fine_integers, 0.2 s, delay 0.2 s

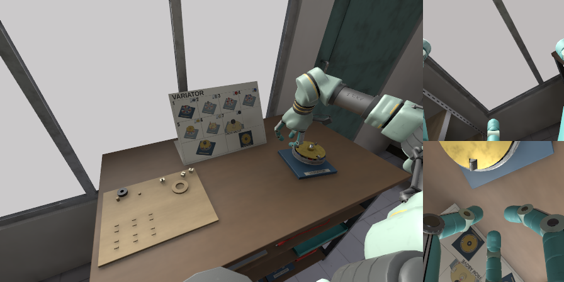R 450 -583 141, 21 -17 -96, -24 95 -22, 29, tips 0 -22 146, 19 12 147, -19 12 146. L 398 390 413, 98 -20 -7, -21 -98 -5, 142, tips 0 82 147, 71 -41 147, -71 -41 147. Base. Head -30 36. Camera 99 -44 546, 70 -40 -59, -50 -87 0
45029,-58264,14102,-3922,29143,-2920,2888,0,-2241,14647,1933,1160,14655,-1910,1164,14607,39769,38998,41286,22091,-2840,20668,14210,0,8202,14657,7109,-4105,14653,-7110,-4102,14653,0,0,0,-5193,6265

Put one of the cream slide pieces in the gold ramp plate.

48122,-49190,13608,55,28079,-2725,2919,0,-2178,14640,1873,1190,14658,-1882,1173,14601,39761,38996,41297,22076,-2839,20680,14210,0,8201,14656,7110,-4105,14652,-7112,-4103,14652,-8,-21,-1,-5175,6267
